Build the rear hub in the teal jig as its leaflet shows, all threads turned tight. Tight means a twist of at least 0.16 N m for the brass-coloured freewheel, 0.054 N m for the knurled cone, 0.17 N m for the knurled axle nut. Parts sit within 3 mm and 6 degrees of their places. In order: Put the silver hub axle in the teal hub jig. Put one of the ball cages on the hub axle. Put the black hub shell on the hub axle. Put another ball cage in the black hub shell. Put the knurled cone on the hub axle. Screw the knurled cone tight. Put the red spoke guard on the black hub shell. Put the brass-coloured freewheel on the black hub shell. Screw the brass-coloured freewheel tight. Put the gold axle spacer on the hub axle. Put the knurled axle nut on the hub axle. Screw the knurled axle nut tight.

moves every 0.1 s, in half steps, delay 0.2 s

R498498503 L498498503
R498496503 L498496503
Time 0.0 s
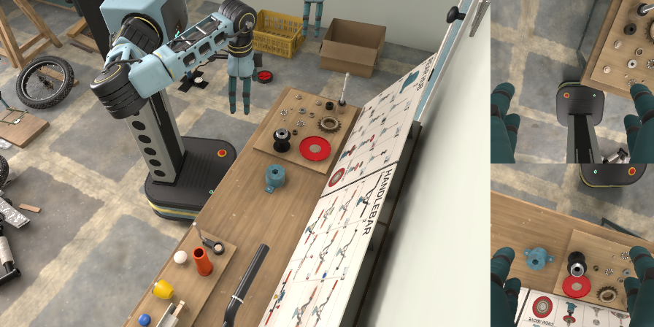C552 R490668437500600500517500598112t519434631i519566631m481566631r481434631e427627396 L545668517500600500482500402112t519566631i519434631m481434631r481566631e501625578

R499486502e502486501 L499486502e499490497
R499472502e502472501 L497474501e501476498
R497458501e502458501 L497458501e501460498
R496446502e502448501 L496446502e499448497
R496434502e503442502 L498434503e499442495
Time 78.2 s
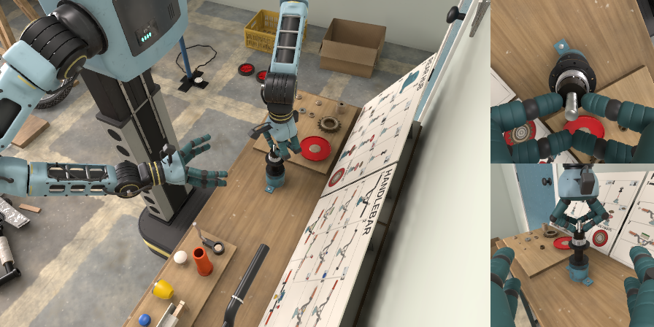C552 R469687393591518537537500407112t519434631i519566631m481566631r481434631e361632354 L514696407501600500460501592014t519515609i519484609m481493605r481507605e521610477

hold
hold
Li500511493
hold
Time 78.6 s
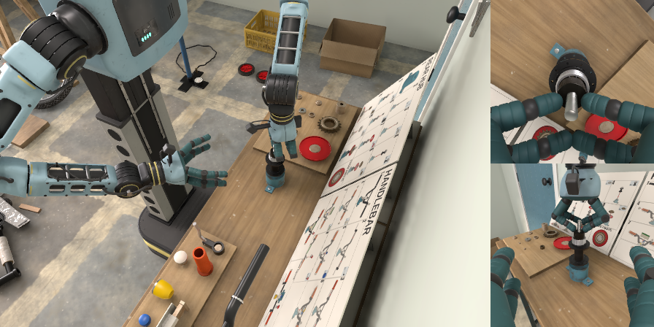C552 R469687393591518537537500407112t519434631i519566631m481566631r481434631e360632354 L514696406501600499484501599014t519515609i519484609m481493605r481507605e521610477

Lt500497499i500506497m500501500r500499500
L498500503500496500500t500499500i500499500m500500499r500501500
L498498503500494500500t500502500i500498500m500498500r500502500
L498498503500494500500t500505500i500495500m500496500r500504500
L499498506500478500500t500511500i500491500m500486501r500513501
L497500510500448500500t500508500i500493500m500486503r500514503e501494498
L493500515500414500500m500488503r500512503
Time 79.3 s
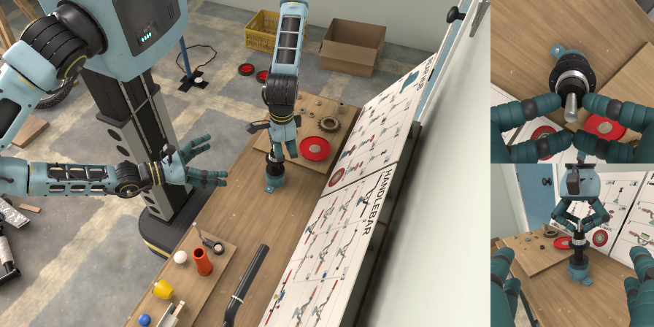C552 R469687393591517537537500407112t519434631i519566631m481566631r481434631e360632354 L514696406501600499481501598018t519517610i519482610m481492605r481509605e521610477

L489502519500386500500
L486502520500368500500
L482500517500360500500m500498501r500502501
L478500513499356502500
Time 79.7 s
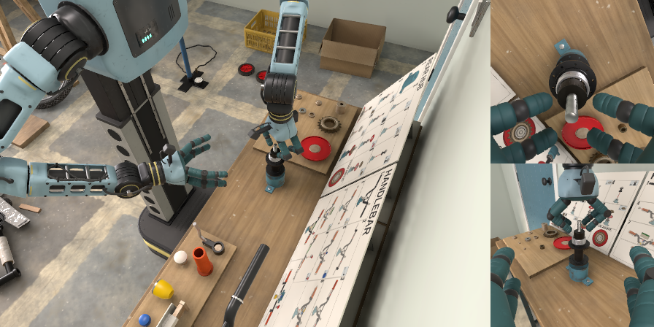C552 R469687393591518537537500407112t519434631i519566631m481566631r481434631e360632354 L513697408501600500444501583033t519525610i519476610m481478608r481522608e521609477

L477498507499356502500
L476500504499356502500
L477500500499356502500
L477500496500356500500
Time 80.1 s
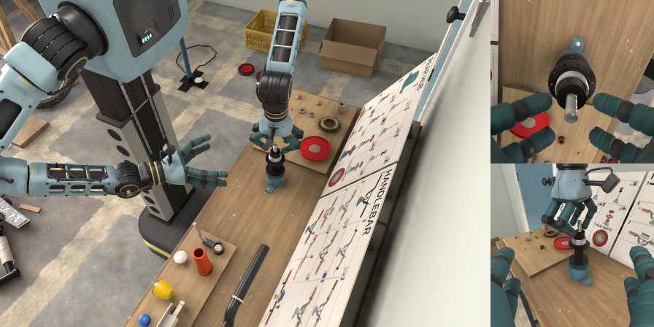C552 R469687393591518537537500407112t519434631i519566631m481566631r481434631e360632354 L511697410501600501403501526033t519525610i519475610m481476609r481524609e521610478

L480500490500356500500e492504486
L482498487498356499500e491504483
L486498485498356499500e491502483
L490500482498356499500
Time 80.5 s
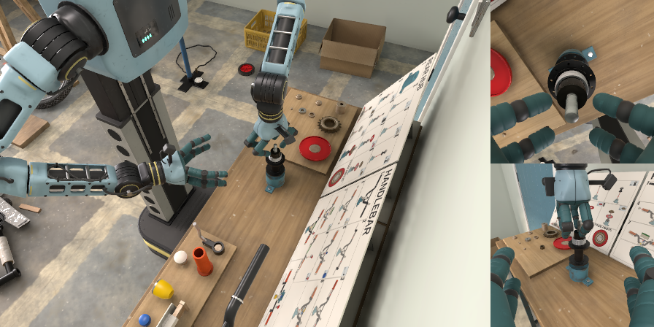C552 R469687393591518537537500407112t519434631i519566631m481566631r481434631e360632354 L507697409500600501422500437033t519525610i519475610m481476609r481524609e521611477

L495498481500358500500
L501498479500358500500
L505498480500356500500
L509500482498356499500
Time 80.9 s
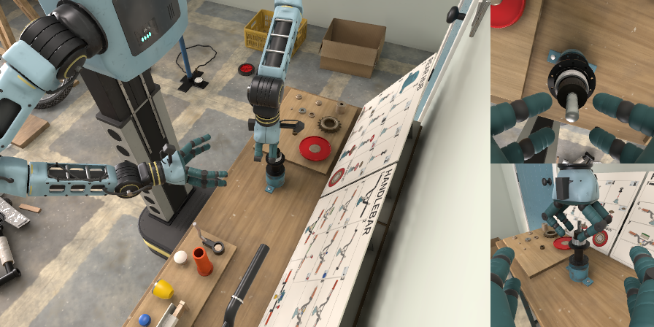C552 R469687393591517537537500407112t519434631i519566631m481566631r481434631e361632354 L505697406500600500494500400033t519525610i519475610m481476609r481524609e519611475

L512500484498356499500
L516500489500356500500
L519498492500356500500
L521498496500356500500e498500496
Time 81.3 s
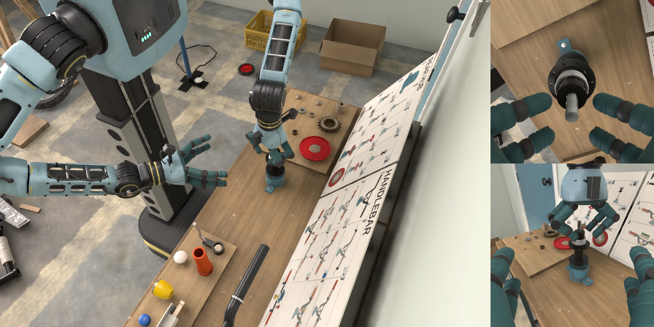C552 R469687393591518537537500407112t519434631i519566631m481566631r481434631e361632354 L506697402500600500570500428033t519525610i519475610m481476609r481524609e518613472

L522498499500356500500
L520498505500358500500
L520498510500358500500
L518500513500364500500
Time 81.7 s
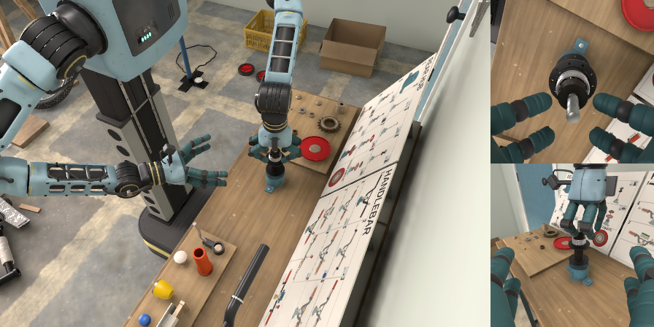C552 R469687393591518537537500407112t519434631i519566631m481566631r481434631e361632354 L510697401500600500600500503033t519525610i519475610m481476609r481524609e517614472

L514500515500376500500
L511500513500406500500
L505498510500444500500
hold
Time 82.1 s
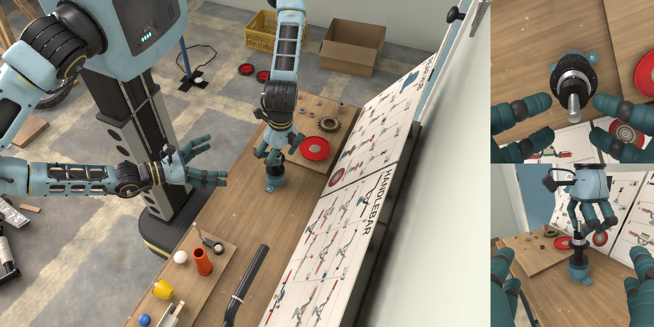C552 R469687393591517537537500407112t519434631i519566631m481566631r481434631e361632354 L513697402500600500568500573033t519525610i519475610m481476609r481524609e518614474

hold
hold
hold
L499500502500504500500t500495499i500505499m500506500r500494500
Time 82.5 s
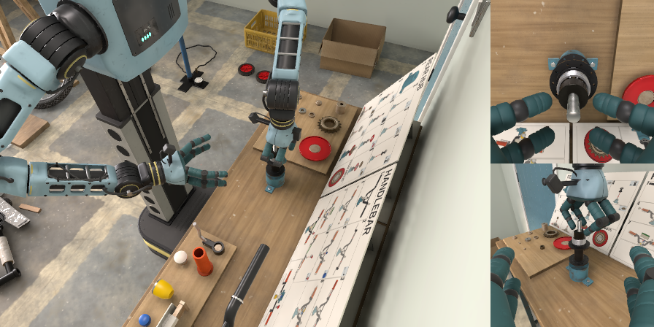C552 R469687393591517537537500407112t519434631i519566631m481566631r481434631e361632354 L514697403500600500548500588033t519525610i519475610m481476609r481524609e519614475

L499500502498506499500t500489499i500511499m500512500r500488500
L499500502498506499500t500488500i500512500
L499498502500506500500t500498499i500503498m500503498r500497498
L499500502500506500500t500498498i500505497m500504497r500496497
L499502502500508500500t500497497i500506496m500504497r500496497
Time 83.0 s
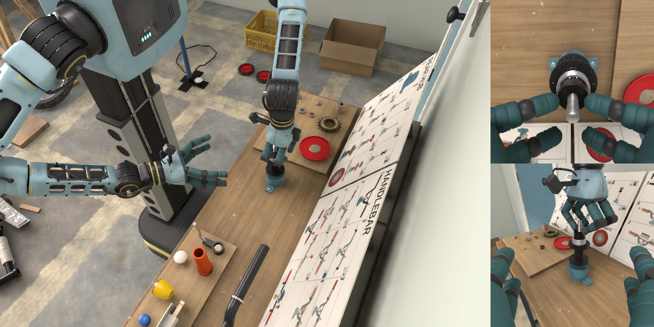C552 R469687393591517537537500407112t519434631i519566631m481566631r481434631e361632354 L514697403500600500550500587017t519516609i519483609m481485609r481515609e519614475

L499500502500508500500t500495498i500506498m500505498r500495498
L497500501500512500500i500507497m500504498
L494500499500536500500m500503499r500497499
L491500495500568500500t500494497i500508496
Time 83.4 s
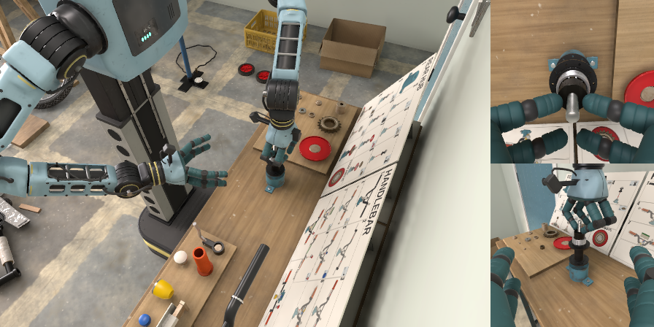C552 R469687393591517537537500407112t519434631i519566631m481566631r481434631e361632354 L514697403500600500553500585015t519516608i519484608m481488607r481512607e519614474

L486500492498600499500i500509495m500502499r500497499
L482500491498624499500
L478500494498636499500
L478500498500642500500
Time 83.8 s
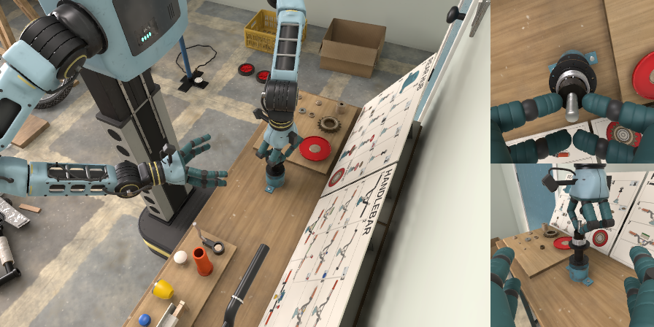C552 R469687393591518537537500407112t519434631i519566631m481566631r481434631e361632354 L513697402499600500578500563015t519516609i519484609m481492605r481508605e518614473

L477500503500642500500t500493496i500510494m500502499r500499499
L477500507500642500500
L478500513498642499500
L481500516498642499500
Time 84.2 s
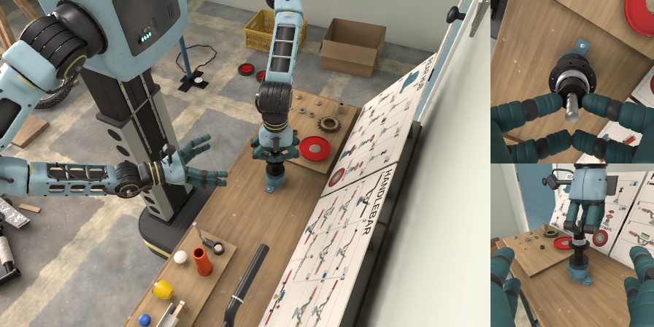C552 R469687393591517537537500407112t519434631i519566631m481566631r481434631e361632354 L509697401500600500599500489015t519516609i519484609m481492605r481507605e517614472

L484500519500642500500e506486506
L488502521500642500500
L493502524500642500500
L496500526500642500500
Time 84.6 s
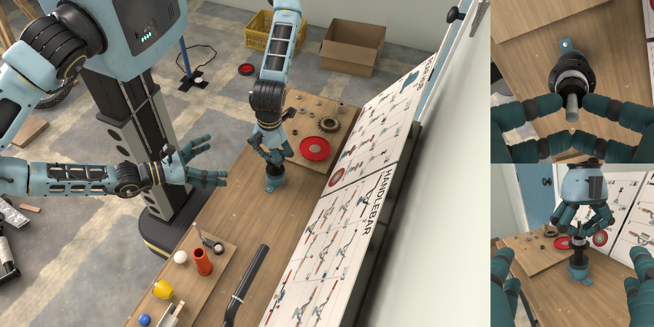C552 R469687393591517537537500407112t519434631i519566631m481566631r481434631e361632354 L506697403500600500559500419015t519516609i519484609m481493605r481507605e518613473

L501502526500642500500
L504500524500644500500
L510500522500644500500
L514502520502642501500
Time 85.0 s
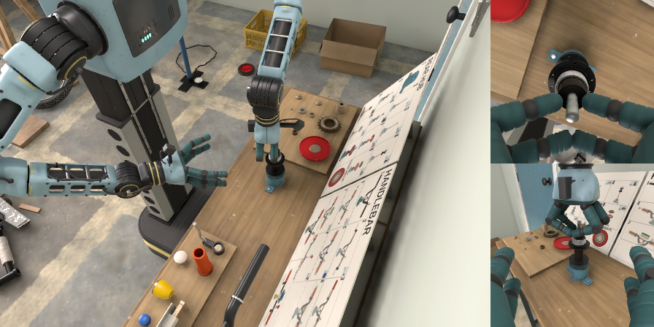C552 R469687393591518537537500407112t519434631i519566631m481566631r481434631e360632354 L505697406501600500481500402015t519516609i519484609m481493605r481507605e520611475

L519502516502642501500
L521502512502642501500
L521502508499642502500
L521502503499642502500
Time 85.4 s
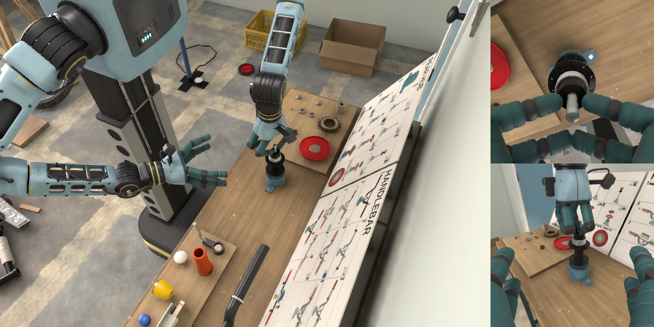C552 R469687393591517537537500407112t519434631i519566631m481566631r481434631e360632354 L507697409501600500415501447015t519515609i519484609m481493605r481507605e521610478

L522502499500644500500e499496495
L522502495500644500500
L518502490500644500500
L514502488500640500500
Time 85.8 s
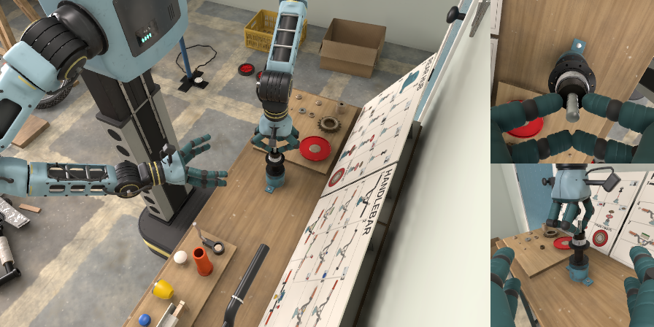C552 R469687393591518537537500407112t519434631i519566631m481566631r481434631e360632354 L511697410500600500404500527015t519516609i519484609m481493605r481507605e521610479

L511502486500628500500
L508502486501610498500
L503502490501574498500
hold
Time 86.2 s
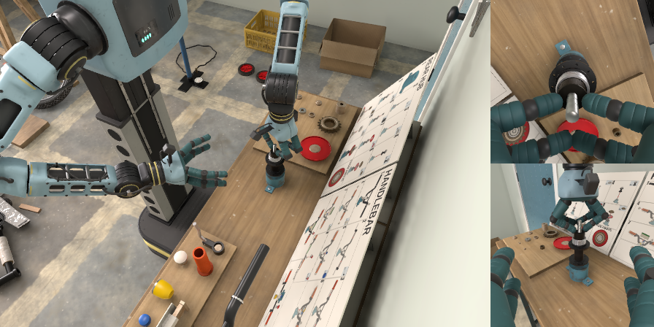C552 R469687393591518537537500407112t519434631i519566631m481566631r481434631e360632354 L514697407500600500453500588015t519515609i519484609m481493605r481507605e521610477

hold
hold
hold
hold
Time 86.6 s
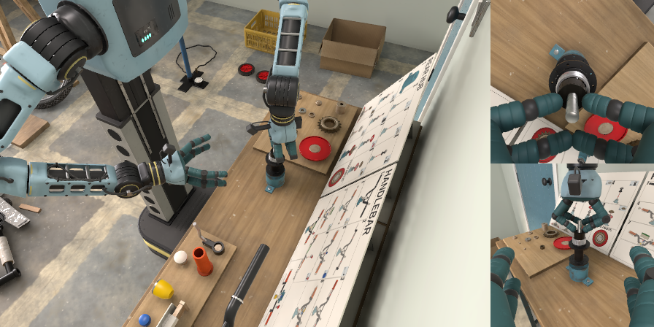C552 R469687393591517537537500407112t519434631i519566631m481566631r481434631e360632354 L514697406500600500483500599015t519515609i519484609m481493605r481507605e520611476

L499500502500500500500
hold
hold
hold
L499498502500500500500
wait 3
L500500504498496499500t500495497i500507496
L500500504498494499500t500499499i500502499m500501500
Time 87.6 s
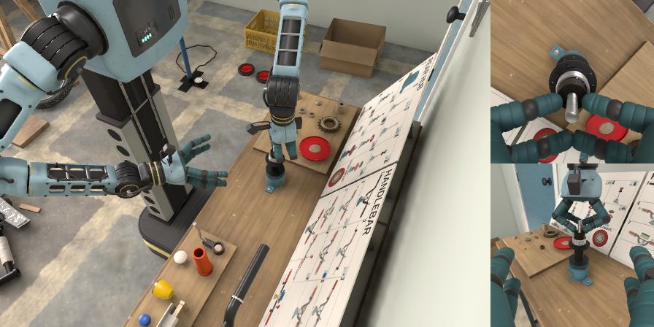C552 R469687393591517537537500407112t519434631i519566631m481566631r481434631e360632354 L514697406500600500484499599015t519515609i519484609m481493605r481507605e520611476

L500500504500492500500t500501500i500499500m500499500r500501500
L500500504500488500500t500504500i500496500m500496500r500504500
L498500508500462500500t500506500i500494500m500493500r500507500
L494500513500432500500t500509500i500492500m500486502r500514502
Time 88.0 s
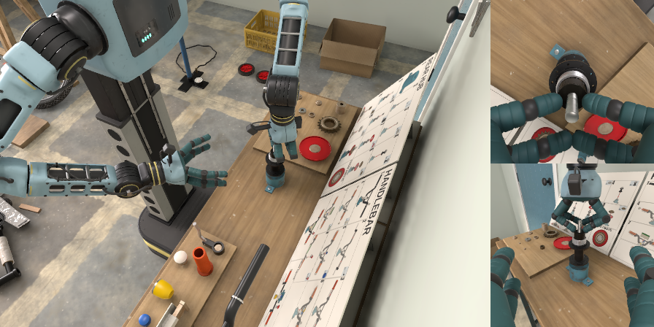C552 R469687393591517537537500407112t519434631i519566631m481566631r481434631e360632354 L514697406500600500482500598015t519516609i519484609m481493605r481507605e520611476

L491500518500398500500t500506500m500487503r500513503
L488500521500376500500t500503500i500497500m500490503r500510503
L484500519500364500500
L479500515500358500500
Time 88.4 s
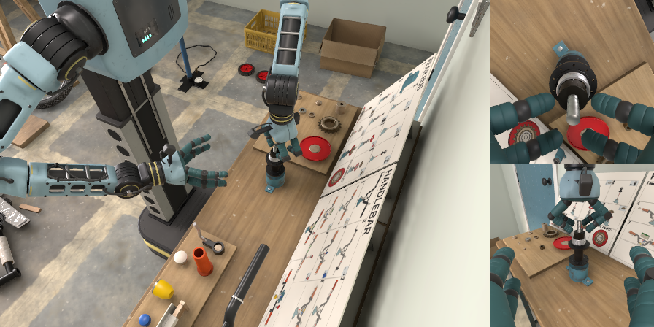C552 R469687393591517537537500407112t519434631i519566631m481566631r481434631e360632354 L514697407500600500458500591029t519523609i519478609m481484606r481516606e521611477

L478500510500356500500m500498501r500502501
L477498507500356500500
L477498503500356500500e499498495
L478498498500356500500
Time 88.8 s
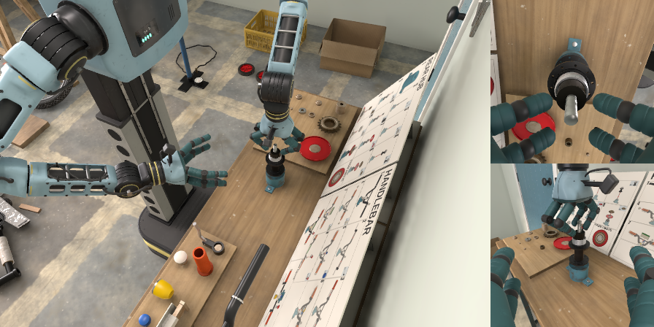C552 R469687393591517537537500407112t519434631i519566631m481566631r481434631e360632354 L511697410500600500403500525033t519525609i519476609m481477608r481523608e521611479

L479500492500356500500
L479500488500356500500
L483500485500356500500
L489498484500356500500
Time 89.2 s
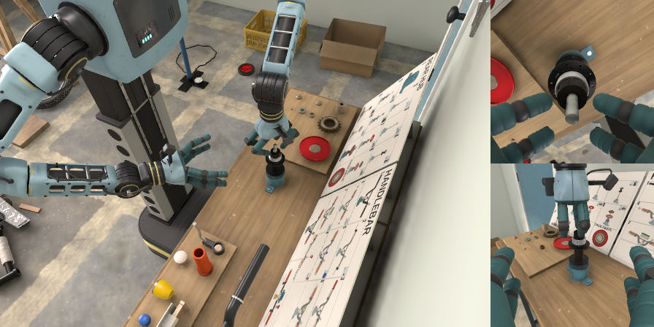C552 R469687393591518537537500407112t519434631i519566631m481566631r481434631e360632354 L507697409500600500416500446033t519525609i519476609m481476609r481524609e521611478

L492498481500356500500
L495500481500358500500
L502500480500358500500
L507498481498356499500
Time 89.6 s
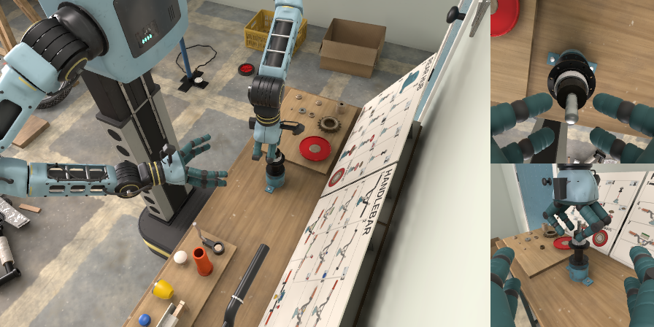C552 R469687393591518537537500407112t519434631i519566631m481566631r481434631e360632354 L505697406500600500484500401033t519525609i519476609m481476609r481524609e520612475

L512498484498356499500
L514500488500356500500e492500486
L518500490500356500500e493502489
L520498494500356500500
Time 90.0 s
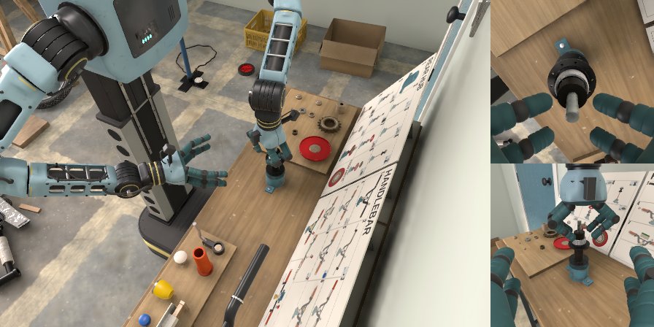C552 R469687393591518537537500407112t519434631i519566631m481566631r481434631e360632354 L506697402500600500562500422033t519525609i519476609m481476609r481524609e518614473

L520498498500358500500
L522498502500358500500
L521498508500358500500
L521500512500358500500
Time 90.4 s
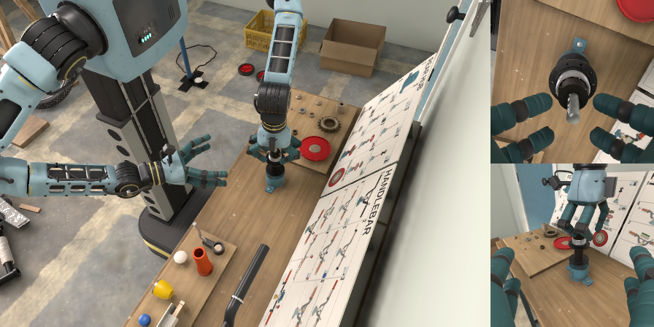C552 R469687393591517537537500407112t519434631i519566631m481566631r481434631e360632354 L509697401500600500600500493033t519525609i519476609m481476609r481524609e518614472

L517500515500370500500
L512500514500388500500
L507498511500426500500
hold
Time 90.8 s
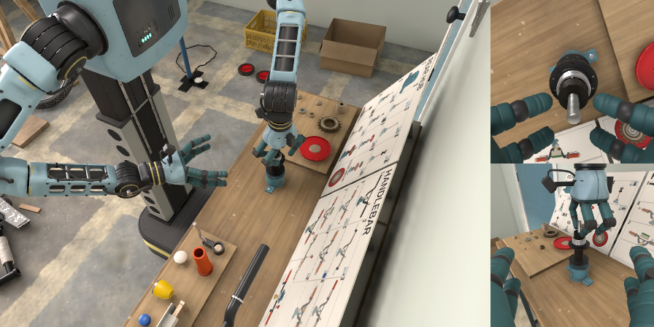C552 R469687393591517537537500407112t519434631i519566631m481566631r481434631e360632354 L513697402500600500574500567033t519525609i519476609m481476609r481524609e518615474

L500498504500486500500
hold
hold
hold
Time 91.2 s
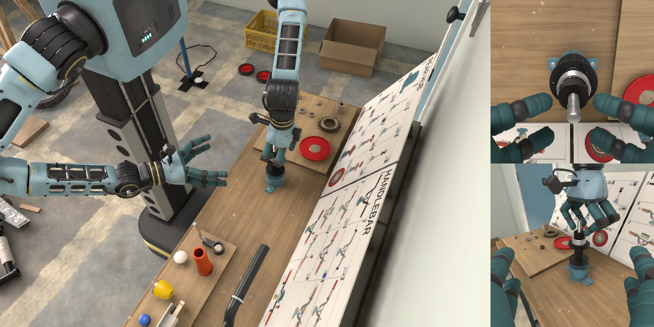C552 R469687393591517537537500407112t519434631i519566631m481566631r481434631e360632354 L514697403500600500548500587033t519525609i519476609m481476609r481524609e519615475

L499500502500504500500t500488500i500512500m500512500r500488500
L499500502500506500500
L499500502500506500500t500497500i500502500m500502500r500498500
L499498502500506500500t500500498i500502498m500502498r500498498
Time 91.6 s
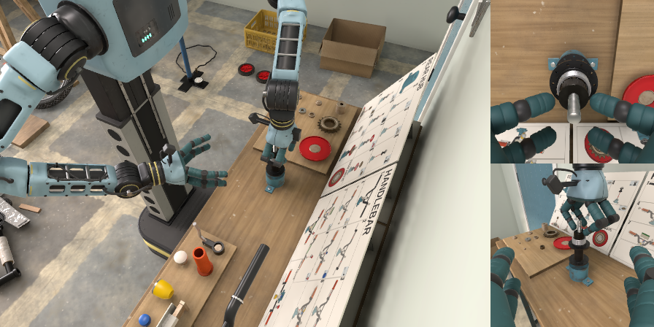C552 R469687393591518537537500407112t519434631i519566631m481566631r481434631e360632354 L514697403500600500549500587022t519519609i519481609m481480609r481520609e519615475

L499502502498506499500t500496498i500506497m500505497r500495497
L499500502498508499500t500495498i500508497m500507497r500493497
L499500502500508500500t500495498i500507497m500506497r500494497
L497500501500512500500i500508496m500504498r500496498
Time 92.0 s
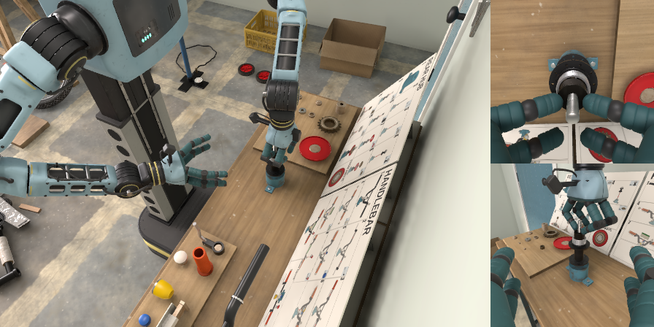C552 R469687393591517537537500407112t519434631i519566631m481566631r481434631e360632354 L514697403500600500552500586016t519516608i519484608m481485608r481515608e519616475

L494500499500536500500t500494497
L491500495500568500500i500509495m500502499r500498499
L486500492500600500500m500502499r500498499
L482500491498624499500t500493496i500510494m500502499r500498499
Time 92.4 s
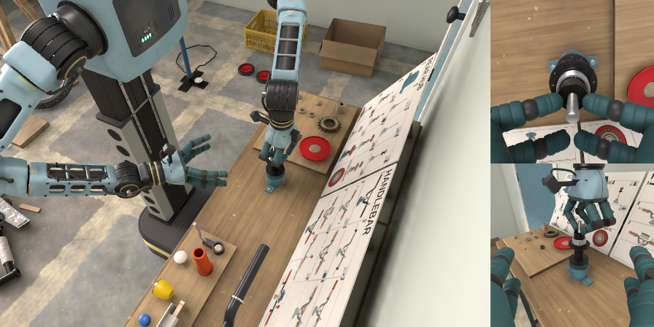C552 R469687393591517537537500407112t519434631i519566631m481566631r481434631e360632354 L513697402500600500563500578015t519516609i519484609m481491605r481509605e519615474

L478500494498636499500
L478500498498640499500
L476502504500642500500
L477502507500642500500e499492497
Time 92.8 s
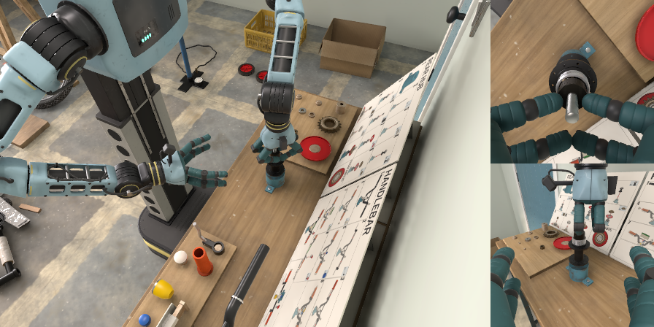C552 R469687393591517537537500407112t519434631i519566631m481566631r481434631e360632354 L510697401500600500598500519015t519516609i519484609m481492604r481508605e518615473

L478502513500642500500e502490501
L481502516500642500500e504488505
L484502519500642500500
L488502521500644500500
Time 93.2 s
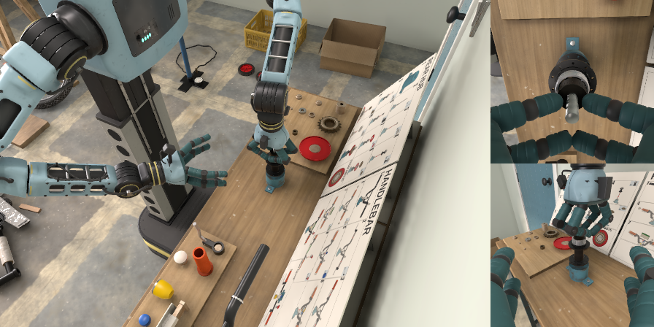C552 R469687393591517537537500407112t519434631i519566631m481566631r481434631e360632354 L507697402500600500581500441015t519516609i519484609m481493604r481507604e518614472

L493502524499644502500
L496502526499642502500
L502502524499642502500
L506502525500642500500
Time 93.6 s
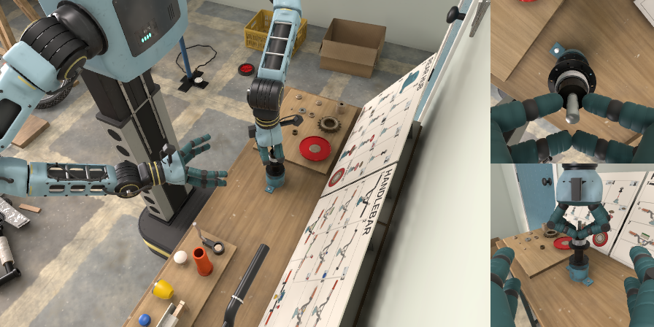C552 R469687393591517537537500407112t519434631i519566631m481566631r481434631e360632354 L505697405500600500512500401015t519516609i519484609m481493604r481507604e519613473

L512502523500642500500
L514502520500642500500
L516502516499644502500
L521502512499644502500
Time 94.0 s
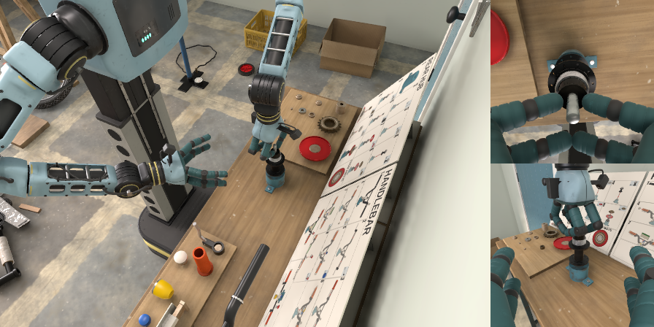C552 R469687393591517537537500407112t519434631i519566631m481566631r481434631e360632354 L506697408500600500435500424015t519516609i519485609m481493604r481507604e520612477

L521502508500644500500
L523502504500642500500
L522502499500642500500
L522502495500642500500
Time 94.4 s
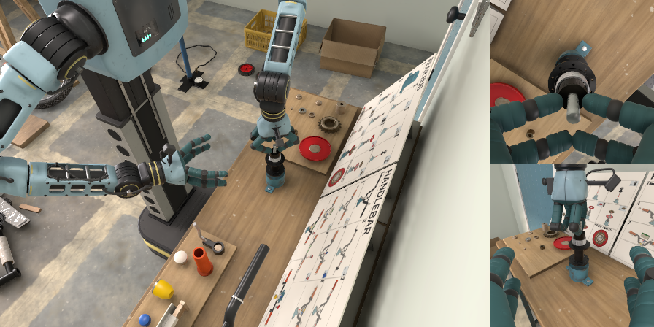C552 R469687393591517537537500407112t519434631i519566631m481566631r481434631e360632354 L509697410500600500401500486015t519516609i519485609m481493604r481507604e521611479

L518502490500642500500
L515502486500640500500e493498484
L511502486500628500500
L508502486501610498500
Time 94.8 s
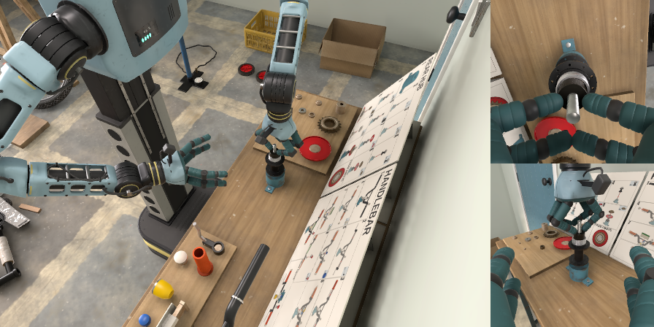C552 R469687393591518537537500407112t519434631i519566631m481566631r481434631e360632354 L513697408500600500429500571015t519516609i519485609m481493604r481507604e521611479

L505502491501574498500
hold
L500502500500514500500
hold
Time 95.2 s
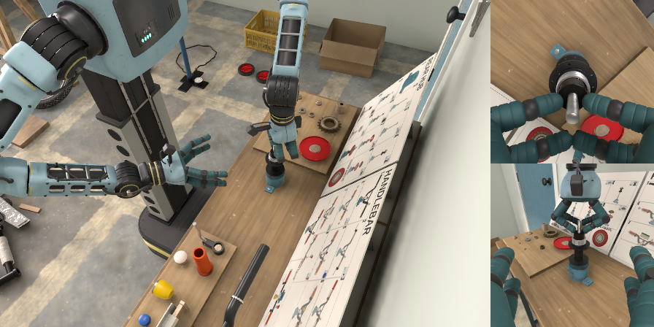C552 R469687393591517537537500407112t519434631i519566631m481566631r481434631e360632354 L514697406500600500480500598015t519516609i519485609m481493604r481507604e520611476

hold
hold
L499500502500500500500
hold
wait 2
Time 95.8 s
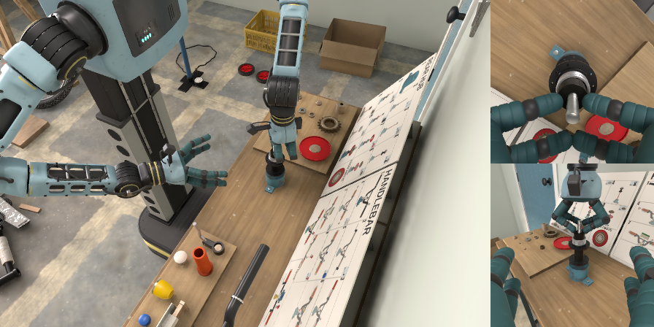C552 R469687393591517537537500407112t519434631i519566631m481566631r481434631e360632354 L514697406500600500484500599015t519516609i519485609m481493604r481507604e520611476

L499498502500500500500
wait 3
L500500504498496499500t500495497i500507496
L500500504498492499500t500499499i500502499
L499500506498492499500t500501500i500499500m500499500r500501500
L499500506500486500500t500504500i500496500m500496500r500504500
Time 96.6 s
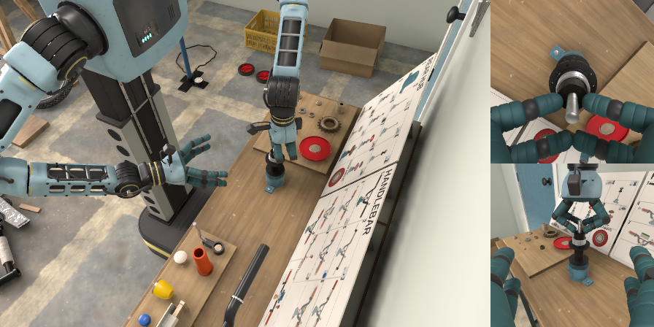C552 R469687393591517537537500407112t519434631i519566631m481566631r481434631e360632354 L514697406499600500484500599015t519516609i519484609m481493604r481507604e520611476

L498500508500462500500t500506500i500494500m500493501r500507501
L494500513500432500500t500508501i500491501m500487503r500513503
L491500518500400500500t500505500i500494500m500488503r500512503
L489500519500376500500m500490503r500510503
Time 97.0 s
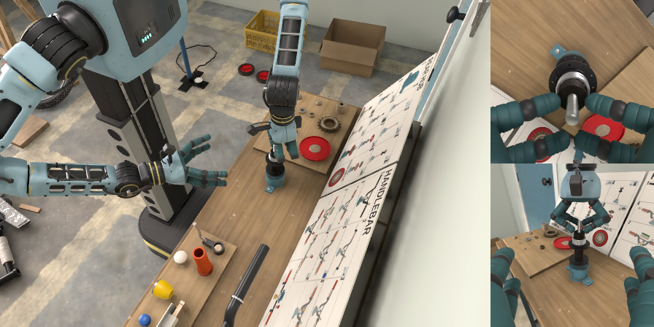C552 R469687393591517537537500407112t519434631i519566631m481566631r481434631e360632354 L514697406500600500475500597022t519519609i519481609m481489605r481511605e520611476

L484500519500364500500
L479500515500358500500m500497502
L478500510500356500500r500502501
L477498507500356500500e499498497
